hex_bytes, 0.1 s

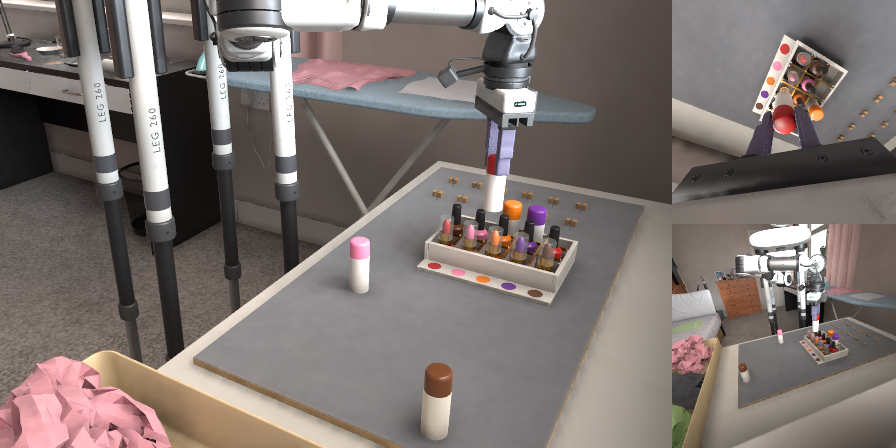R 247 335 922, 1 100 0, -15 1 99, 30. Base. Camera 540, 0 43 90, 100 0 0

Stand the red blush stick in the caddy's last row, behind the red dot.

803925802800800800C48800800800
